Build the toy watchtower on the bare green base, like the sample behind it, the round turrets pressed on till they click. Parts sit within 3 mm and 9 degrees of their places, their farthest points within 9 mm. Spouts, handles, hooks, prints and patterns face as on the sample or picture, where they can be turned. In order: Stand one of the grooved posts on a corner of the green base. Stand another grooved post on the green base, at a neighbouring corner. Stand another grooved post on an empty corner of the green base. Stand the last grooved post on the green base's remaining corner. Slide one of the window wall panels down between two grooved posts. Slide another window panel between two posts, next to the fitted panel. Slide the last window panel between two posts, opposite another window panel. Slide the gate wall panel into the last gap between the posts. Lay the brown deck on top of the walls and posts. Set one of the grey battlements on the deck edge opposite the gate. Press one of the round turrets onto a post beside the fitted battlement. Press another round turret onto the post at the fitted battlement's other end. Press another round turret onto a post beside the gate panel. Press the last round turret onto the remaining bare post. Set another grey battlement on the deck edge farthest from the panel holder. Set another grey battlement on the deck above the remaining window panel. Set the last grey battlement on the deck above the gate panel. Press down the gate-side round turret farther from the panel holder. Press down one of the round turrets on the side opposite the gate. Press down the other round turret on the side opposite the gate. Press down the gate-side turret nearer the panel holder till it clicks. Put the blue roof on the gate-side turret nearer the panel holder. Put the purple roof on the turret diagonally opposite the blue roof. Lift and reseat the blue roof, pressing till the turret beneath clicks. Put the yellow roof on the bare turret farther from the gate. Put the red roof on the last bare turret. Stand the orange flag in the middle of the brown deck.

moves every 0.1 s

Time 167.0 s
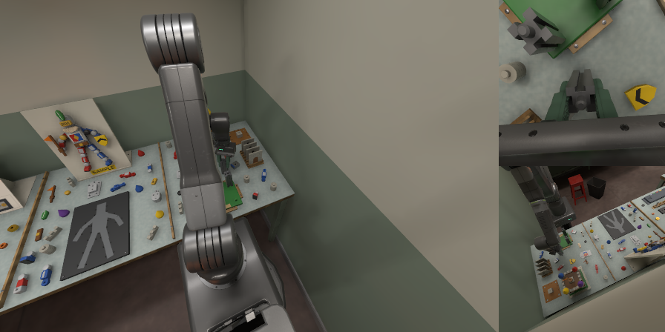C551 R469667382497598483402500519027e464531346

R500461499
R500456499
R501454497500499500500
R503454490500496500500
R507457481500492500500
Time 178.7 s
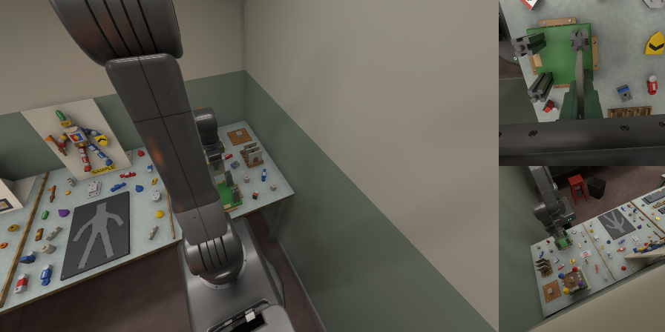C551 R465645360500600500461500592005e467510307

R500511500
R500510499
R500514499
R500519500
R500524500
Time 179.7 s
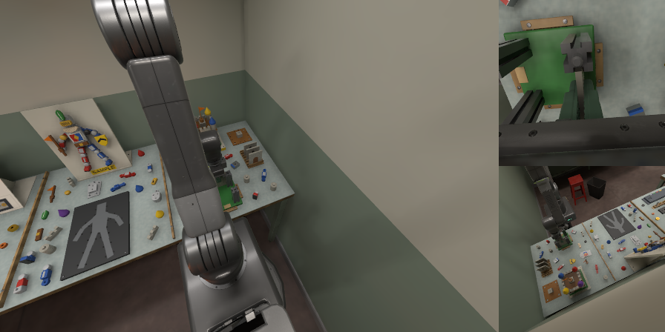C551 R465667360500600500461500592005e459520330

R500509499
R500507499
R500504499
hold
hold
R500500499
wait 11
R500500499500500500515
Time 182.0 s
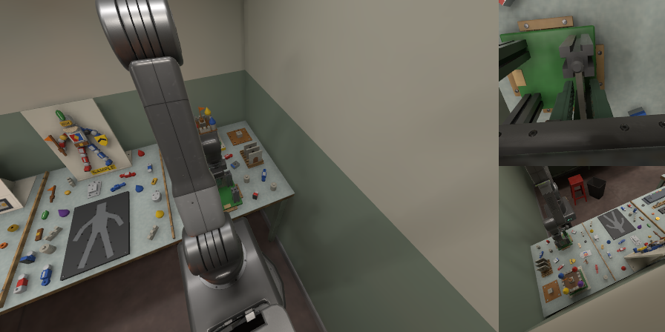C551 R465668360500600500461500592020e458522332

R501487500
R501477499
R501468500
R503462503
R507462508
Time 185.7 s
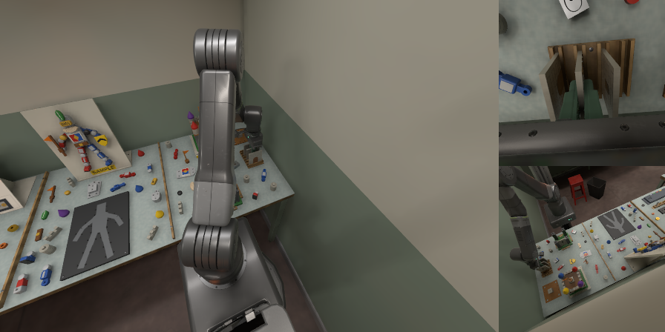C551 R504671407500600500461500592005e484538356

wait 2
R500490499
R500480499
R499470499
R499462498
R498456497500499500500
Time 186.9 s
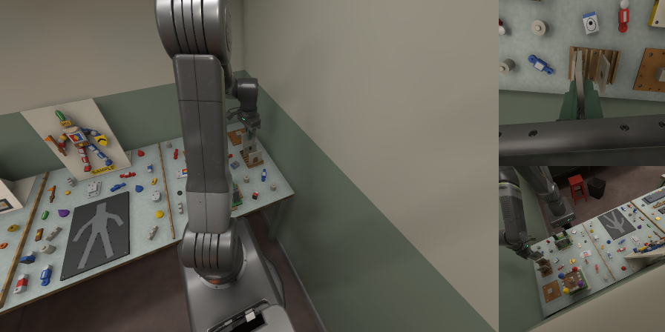C551 R497638398500600501440499580005e479518330

R469491457499470500500
R469497457500469500500
R469499457500469500500
R469499456500470500500
R469499456500470500500
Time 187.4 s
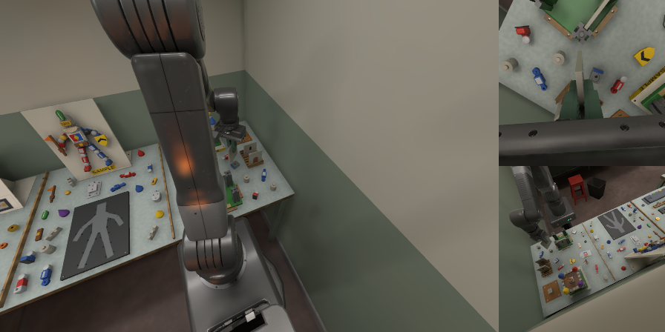C551 R480636374500600500406500533005e473510310

R469499457499469500500
R469499458499469500500
R469500458499470501500
R472500461500472501500
R476502466500476500500
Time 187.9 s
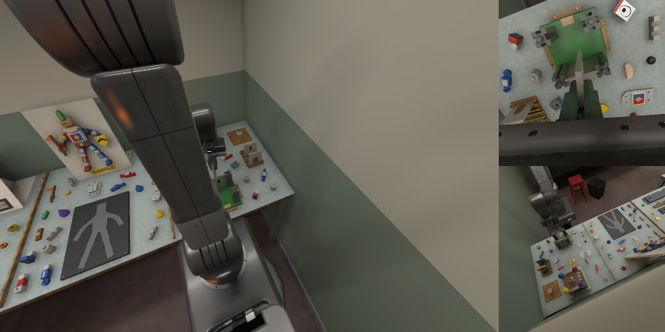C551 R464636352500600500403500476005e472506292

R483507477499484500500
R490511489499492501500
R496508496500497501500
R499502499500499500500
hold
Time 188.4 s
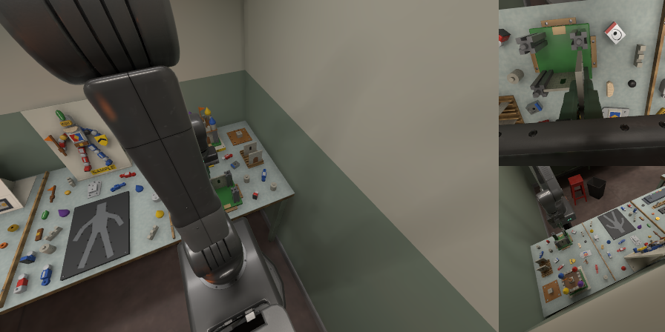C551 R459639345500600500408500461005e470506291

hold
hold
R500500500
hold
R500501501
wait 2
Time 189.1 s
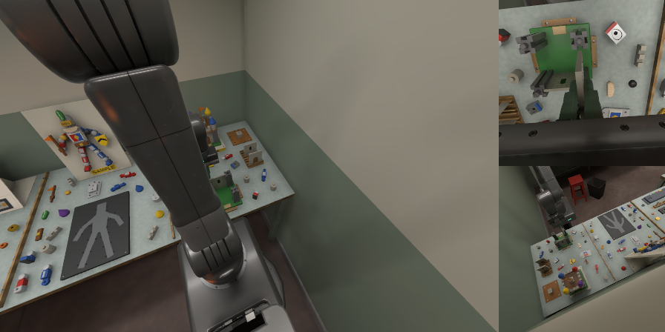C551 R459640345500600500408500461005e470506292

hold
R500506499
R501513499
R501516500
R500514500
R500511500
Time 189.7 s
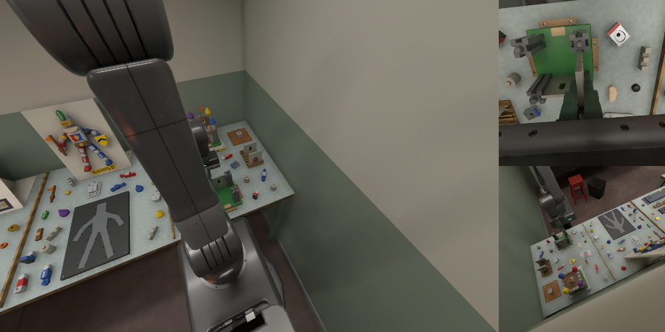C551 R459646345500600500408500461005e466508298

R500510499
R500514499
R500519500
R500524500
R500527500
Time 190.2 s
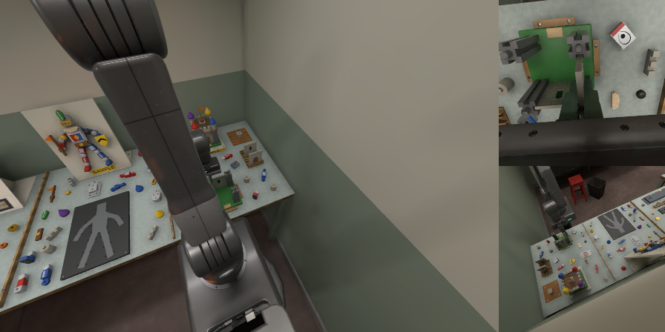C551 R459655345500600500408500461005e460511309

R500527500
R500525499
R500520499
R500514500
R501510500
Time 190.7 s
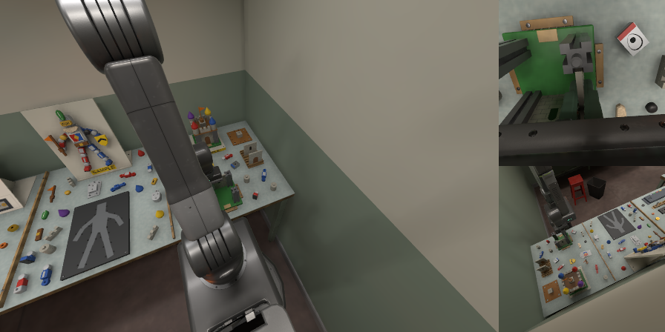C551 R459668345500600500408500461005e452519324

R501507499
R500504499
hold
hold
R500500500
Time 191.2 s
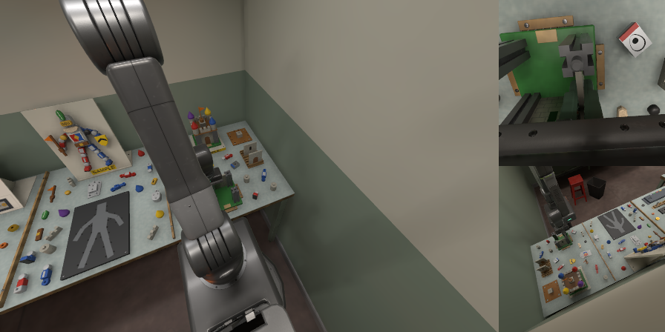C551 R459669345500600500408500461005e451520326

hold
hold
hold
hold
hold
hold
hold
R500500500500500500515
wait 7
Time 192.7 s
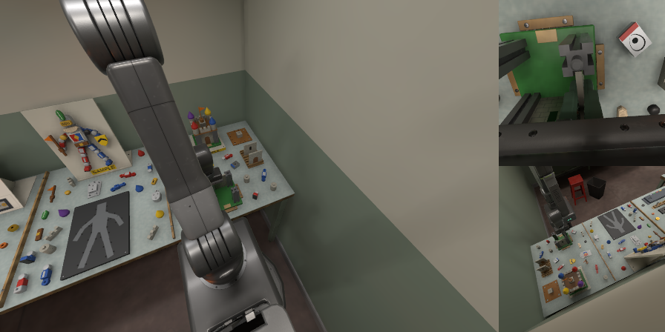C551 R459669345500600500408500461015e451520326

hold
hold
R501498499
R501492499
R500483499
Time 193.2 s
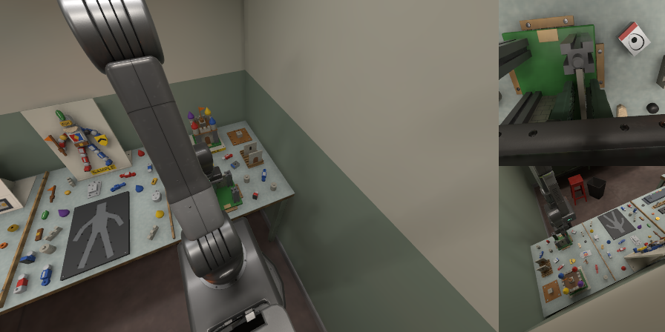C551 R459667345500600500408500461020e452519324

R500471499
R502462501500502500500
R506459508500506500500
R512463519500512500500
R520478533500521500500
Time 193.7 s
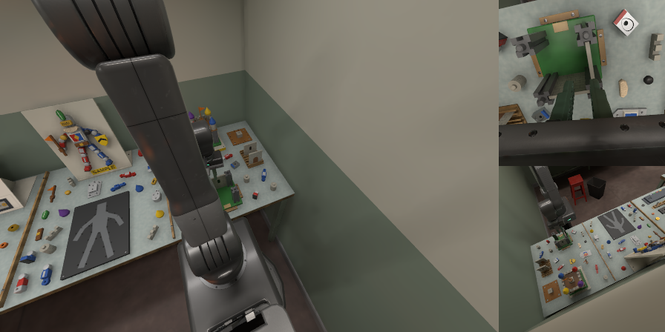C551 R463647351500600500403500474020e465509305

R526495544500528500503
R529505549500531500500
R530509549500531500500
R530510549500531500500
R529510549501531499500
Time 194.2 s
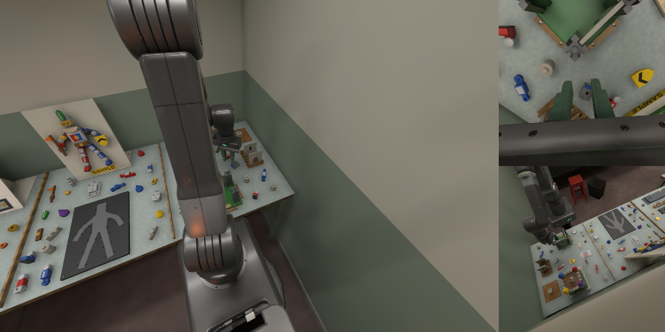C551 R479650378499600499405499532023e470515323

R529510549501531499500
R529510548500531500500
R530510548500531500500
R529509547501531499500
R526508542501528499500
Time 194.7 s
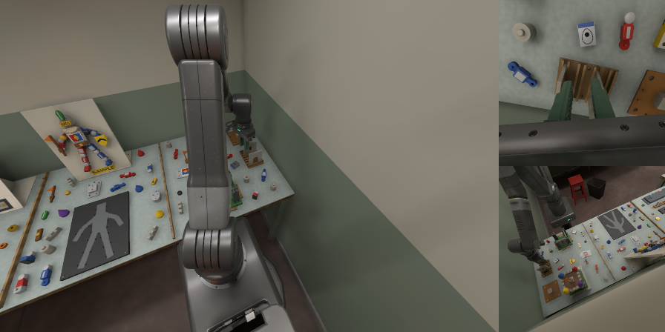C551 R494655404500600500439500579023e477527343

R522507536501524500500
R516505527501518500500
R510503518501511499500
R505501508500505499500
R501499501500502500500
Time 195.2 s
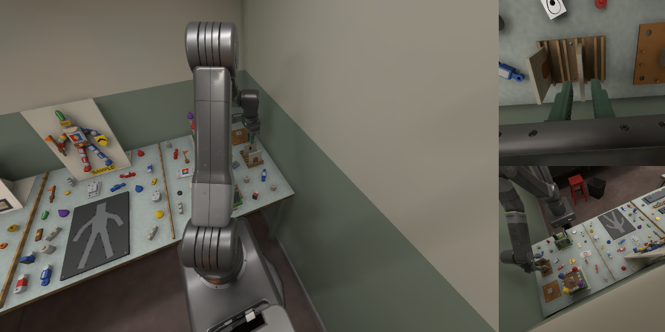C551 R501658415500600499460500592023e481535352

hold
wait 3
R499499498
hold
hold
R499500498
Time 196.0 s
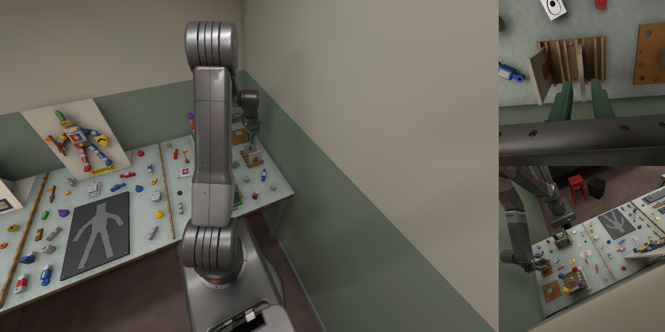C551 R501658415500600500460500592023e481534352

R499507498
R499515499
R499523499
R499526499501501500500
R499521499
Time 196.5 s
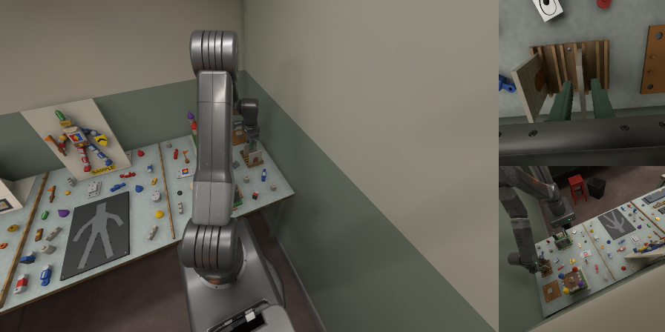C551 R501669415500600500461500592023e481539356

R500514499500500500500
R500506499
hold
hold
R499499499500500500477
hold
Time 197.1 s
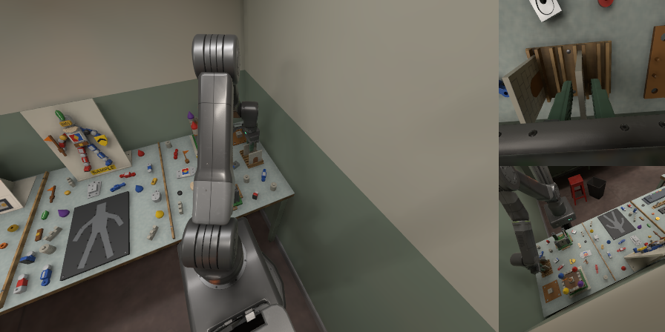C551 R500671415500600500461500592023e481541358

hold
hold
hold
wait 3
R500491499
R500480498
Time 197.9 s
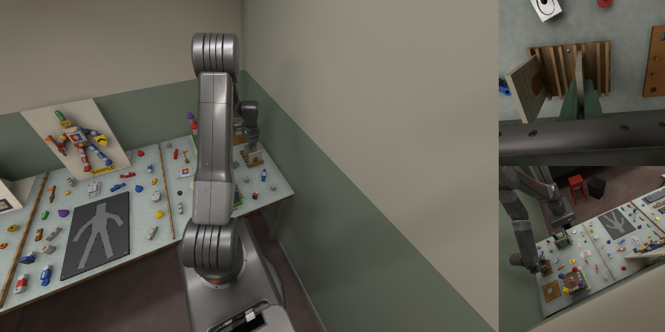C551 R501669415500600500461500592005e481541358

R500469498
R499461497500499500500
R497456491500494500500
R494456483500488500500
R490463472500480500500
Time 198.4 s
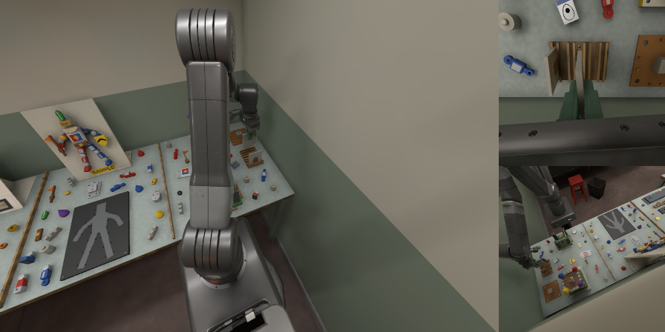C551 R499647410500600500449500586005e480528345

R487472462500473500500
R485482457500470500500
R485490457500469500500
R486493457499469500500
R486494457499469500500
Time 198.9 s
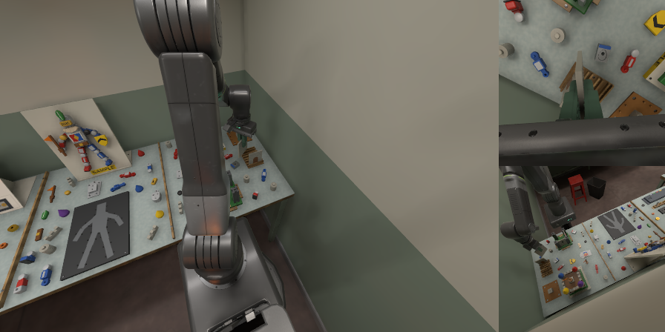C551 R491640387499600500410500544005e477516325

R486494456500469500500
R485494457500469500500
R485493457500469499500
R486494458500470500500
R486495458499471500500
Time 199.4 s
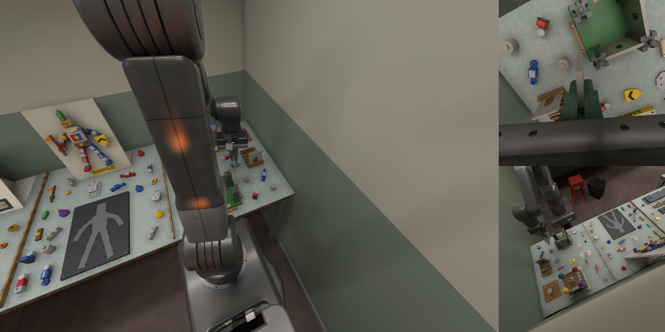C551 R484637364500600500401500486005e474509306

R487497462499473500500
R491503473500480500500
R495509485500489500500
R498508494
R499503499499499500500
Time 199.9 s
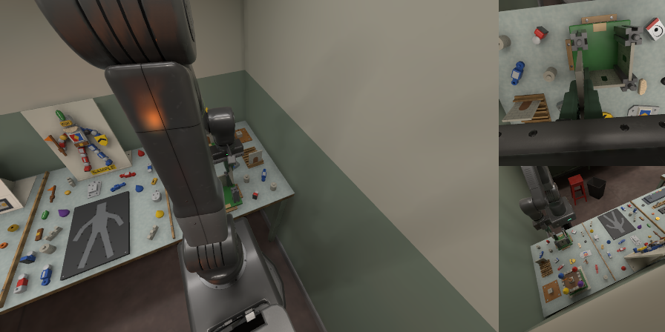C551 R480639353500600500408500461005e474507298

R500500500
hold
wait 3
R500500501
hold
hold
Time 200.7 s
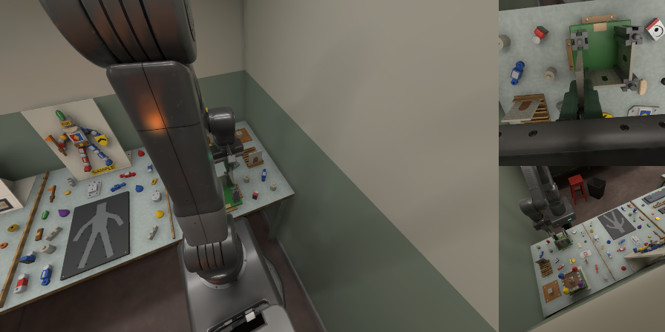C551 R480639354500600499408500461005e474507299

hold
R500506499501500500500
R500513499
R500515500
R500514500
R500511500
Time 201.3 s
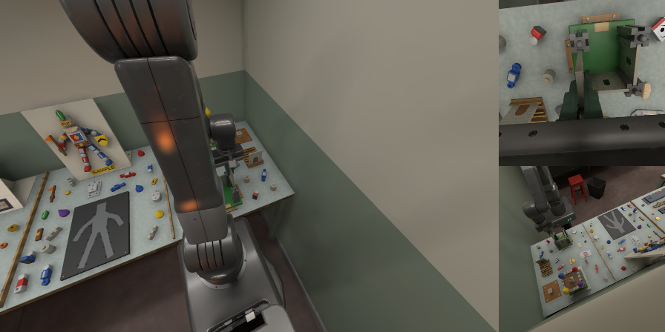C551 R480645354500600500408500461005e473509305

R499510499
R499514499
R500520499
R500524500
R500526500
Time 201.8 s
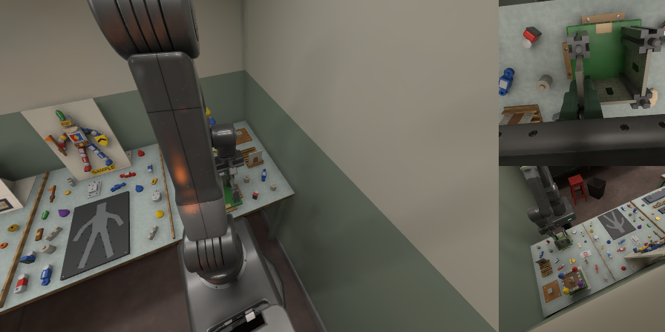C551 R480655354500600500408500461005e470512316

R500527499
R500526499
R500520499
R500514499
R500510499
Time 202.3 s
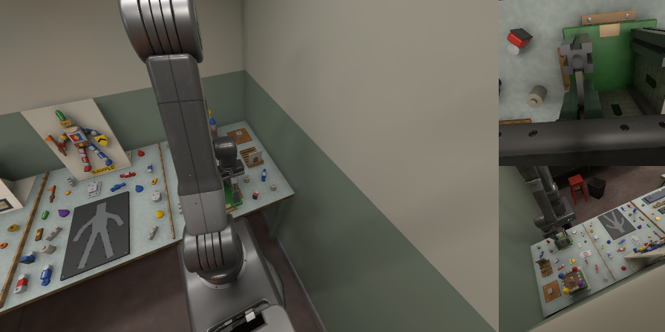C551 R480667354500600500408500461005e468520331

R500507499
R500503499
R500503499
hold
hold
R500500500
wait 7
R500500499500500500515
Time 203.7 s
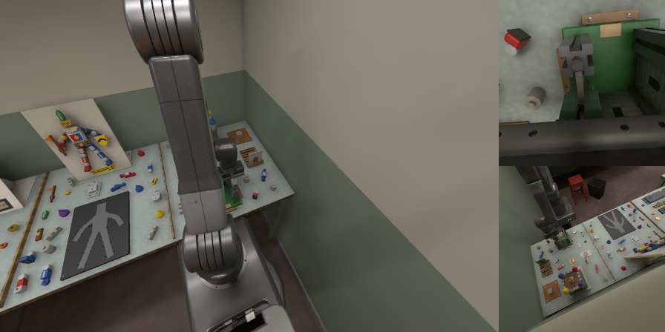C551 R480669354500600500408500461005e467521333

hold
hold
hold
hold
hold
R500497500
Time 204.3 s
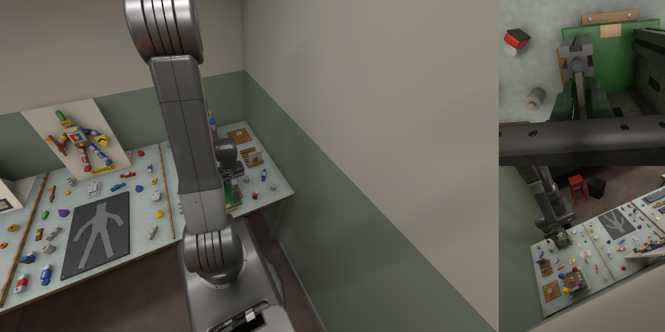C551 R480669354500600500408500461020e467521333

R500492500
R500484499
R500473498
R501465500500502500500
R506463508499509500500
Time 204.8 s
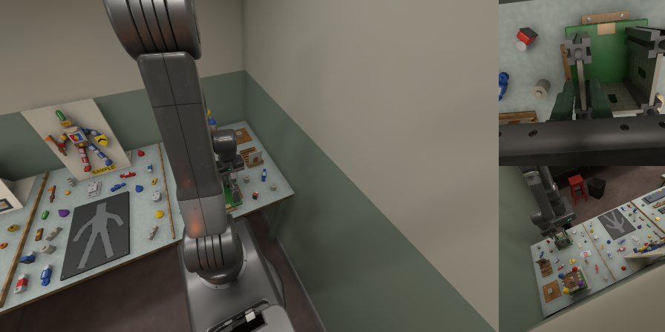C551 R480658354500600500407500462020e470514320

R511468517498516500500
R515482524497523500500
R518495528497528499503
R519502530497530499500
R518504529497530500500
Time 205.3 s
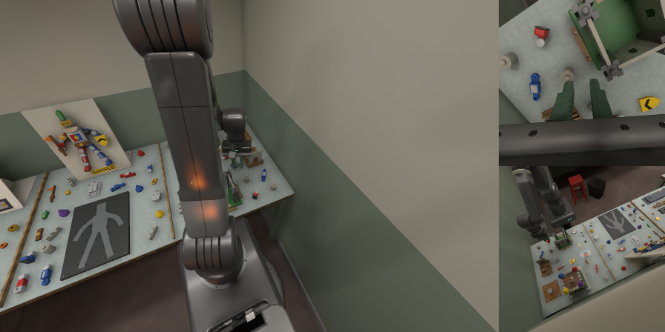C551 R489649367500600495400500506020e475514320

R518504529497530501500
R518503529497529501500
R518503529497529501500
R517504529497529502500
R517504529498530502500
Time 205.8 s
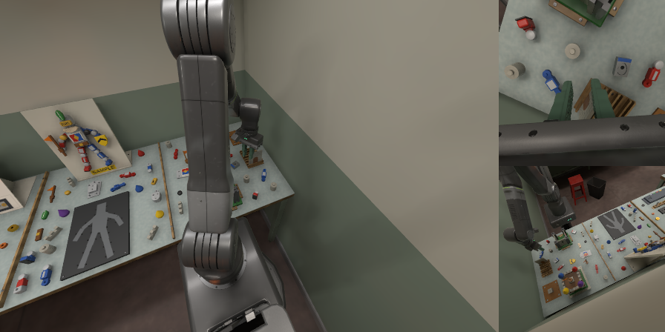C551 R498651384493599490419500559023e482521335

R517503529498529502500
R516504529498529502500
R515506527499526502500
R510510518500518502500
R505511508500510501500
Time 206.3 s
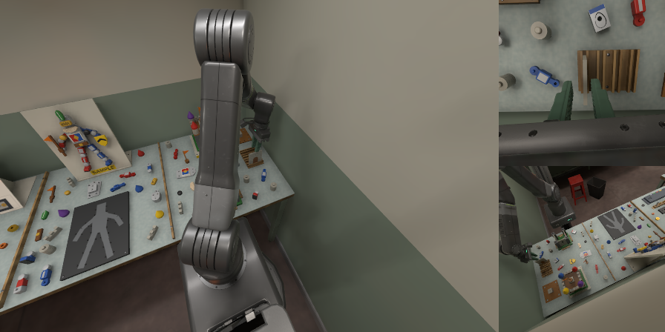C551 R507655398484598493457500590023e489529345

R502507502
hold
hold
hold
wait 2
R499498499
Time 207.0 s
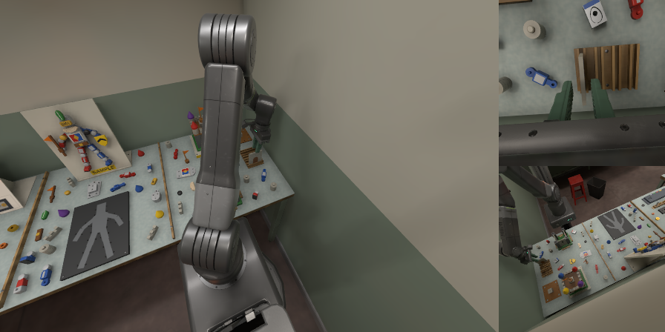C551 R507657399484598493460500591023e490531347

hold
hold
R499501498
R499508498500501500500
R499515499
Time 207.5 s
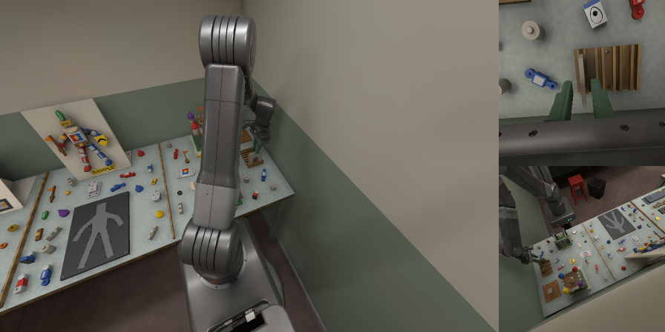C551 R507660399484598493460500592023e490531347

R499522499
R499526499
R500522499
R500515499
R499507498
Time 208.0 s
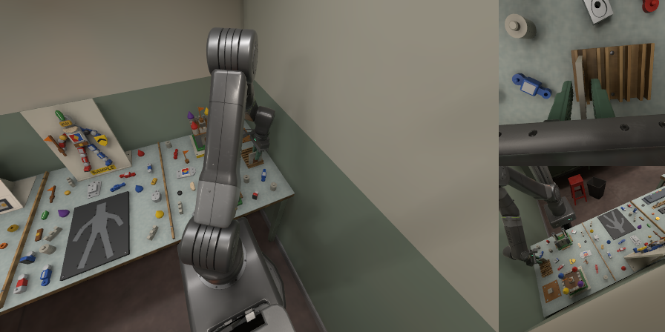C551 R507671399484598493460500592023e491538354

hold
hold
R500499499500500500477
hold
hold
hold
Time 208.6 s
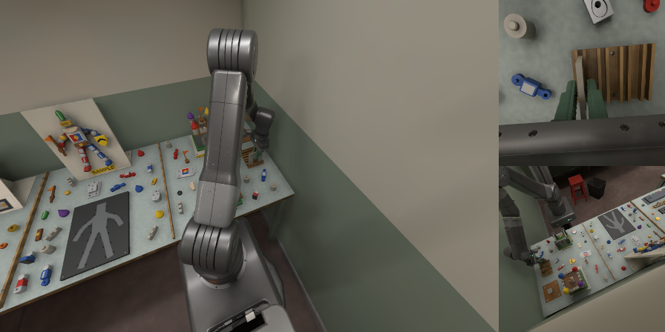C551 R507671399484598493460500592005e491538354

hold
hold
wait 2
R499490499
R499480499
R500470498
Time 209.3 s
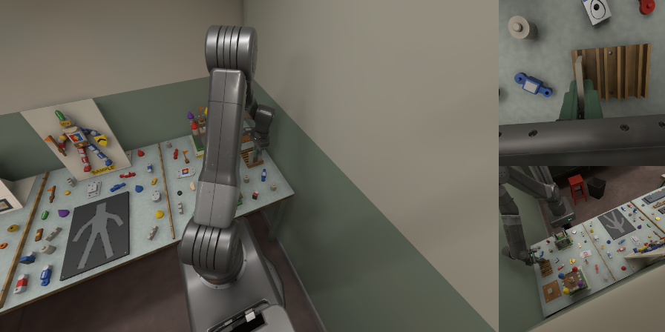C551 R507667399484598493460500592005e491536352

R500464498
R499458497
R497456494
R492457487
R487461477
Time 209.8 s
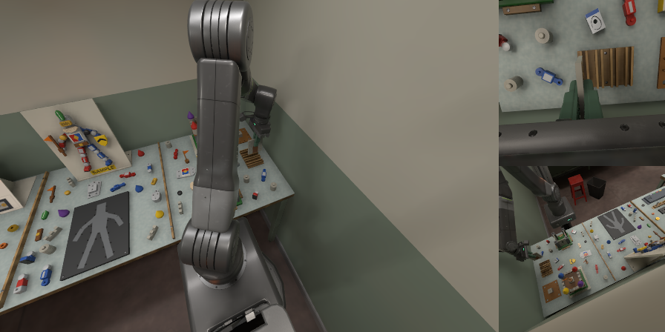C551 R505645396484598493460500592005e487524338

R481470465
R476480456
R472490450
R471496447
R471499447
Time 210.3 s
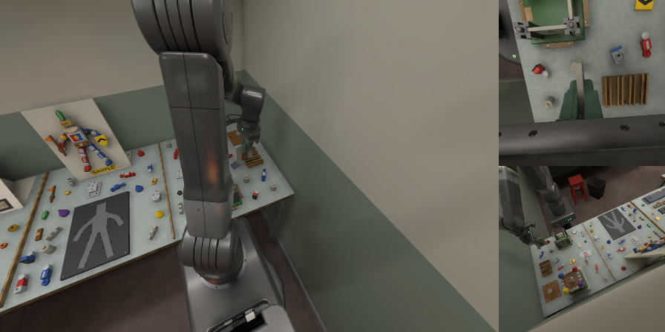C551 R493635373484599493460500592005e480512315

R471499447
R471499447
R472499449500501501500
R475500456
R480502464
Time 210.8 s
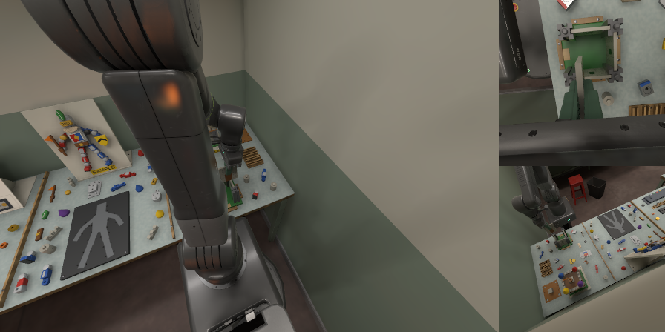C551 R478635346484599494461499592005e476506291

R487507476
R493510488
R497508496
hold
hold
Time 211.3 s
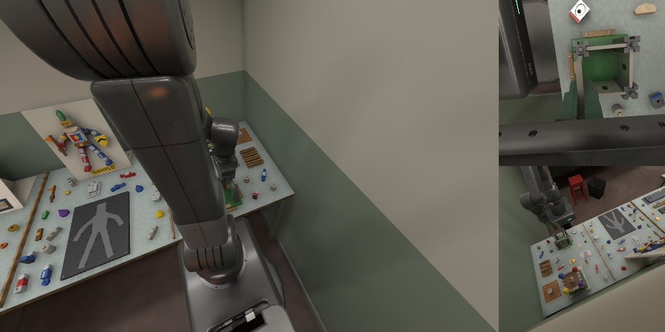C551 R474639339483598493461500592005e476506289

R500499500
hold
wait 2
R500500501
hold
hold
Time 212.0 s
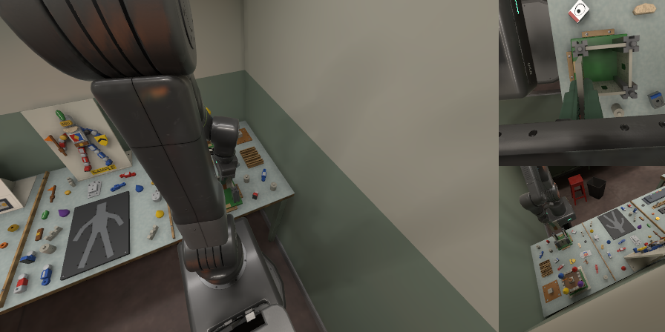C551 R474639339483598493461500592005e476506289

hold
R500507499
R499514499
R499516500
R500514500
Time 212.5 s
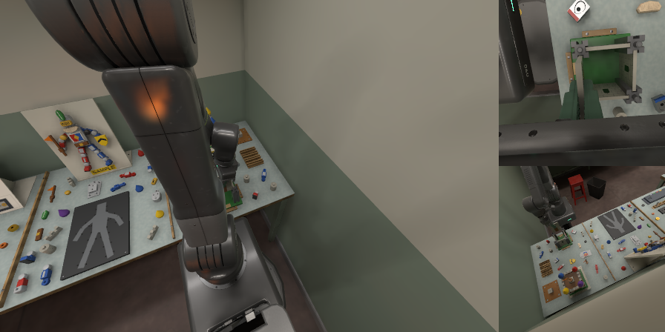C551 R474645339483598493461500592005e475507295

R500511499
R500510499
R500514500
R500519500
R500524500
